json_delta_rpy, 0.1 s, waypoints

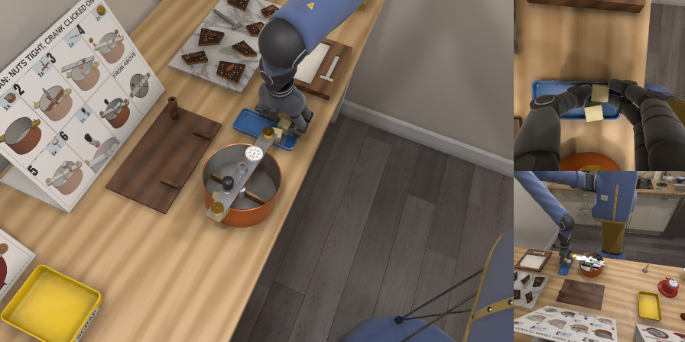R 710 -223 35, -3 -29 -96, -100 -8 6, 25, tips 0 -23 176, 15 24 177, -15 24 178. Camera 467 454 901, 22 -50 -84, -86 -50 7

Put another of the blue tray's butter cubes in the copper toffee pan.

{"arm": {"position": {"x": -0.2, "y": 0.4, "z": 1.8}, "rotation": {"roll": 0.0, "pitch": 0.0, "yaw": 0.3}, "grip": 0.07, "thumb": {"thumb_x": 0.0, "thumb_y": 6.8, "thumb_z": -1.8}, "index": {"index_x": 0.0, "index_y": -5.8, "index_z": -0.9}, "middle": {"middle_x": 0.0, "middle_y": -5.3, "middle_z": -1.7}}}
